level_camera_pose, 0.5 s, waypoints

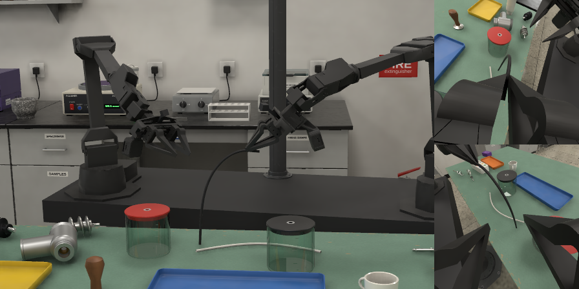R -97 367 1654, 62 57 -54, -58 -13 -80, 50. L 71 345 1593, -74 68 -1, -3 -1 100, 4. Camera 1391, 0 21 98, 100 2 0
R476592663562557446442487420050 L518586648426568499497499600004

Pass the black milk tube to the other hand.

R479594658561561450446485417050 L512577650425566495494500600000
